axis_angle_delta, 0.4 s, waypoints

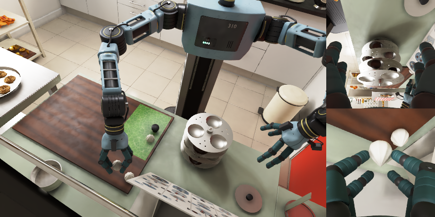R 676 -323 94, 49 10 -87, -21 98 0, 30, tips 19 -23 131, 19 23 131, -19 19 130, -19 -19 130. L 566 170 190, -10 -37 -92, 97 -26 0, 112, tips 19 66 131, 19 -66 131, -19 -66 131, -19 66 131. Base. Camera 973 -188 776, -65 -1 -76, -12 99 9

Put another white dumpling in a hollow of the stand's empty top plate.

right position: -3.4 12.4 9.4; rotation: 0.01 0.02 1.00 9.6; gripper: 1.5; thumb: 0.0 0.2 0.0; index: 0.0 -0.3 -0.1; middle: 0.0 0.0 0.0; ring: 0.0 0.0 0.1
left position: 0.0 0.1 0.0
base: 0.0 0.0 0.0
